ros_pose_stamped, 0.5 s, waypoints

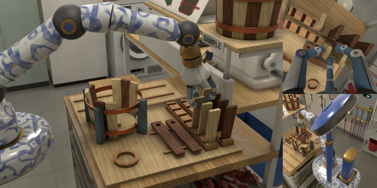R 701 -163 1047, 30 11 -95, 0 -99 -11, 34, tips 0 -25 147, 21 12 146, -21 13 146. Base. Camera 171 -1031 1565, 31 84 -44, 93 -36 -2
pose: {position: {x: 0.7006, y: -0.1632, z: 1.0468}, orientation: {x: -0.987, y: 0.010, z: -0.149, w: 0.055}}
gripper: {position: 0.0335}
thumb: {thumb_x: 0.0000, thumb_y: -0.0249, thumb_z: 0.1468}
index: {index_x: 0.0211, index_y: 0.0124, index_z: 0.1465}
middle: {middle_x: -0.0213, middle_y: 0.0127, middle_z: 0.1464}
base: {forward: 0.0000, left: 0.0000, turn_left: 0.000}

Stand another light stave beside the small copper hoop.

pose: {position: {x: 0.7010, y: -0.1632, z: 1.0463}, orientation: {x: -0.987, y: 0.010, z: -0.150, w: 0.055}}
gripper: {position: 0.0221}
thumb: {thumb_x: 0.0000, thumb_y: -0.0176, thumb_z: 0.1469}
index: {index_x: 0.0171, index_y: 0.0094, index_z: 0.1465}
middle: {middle_x: -0.0173, middle_y: 0.0097, middle_z: 0.1464}
base: {forward: 0.0000, left: 0.0001, turn_left: 0.000}
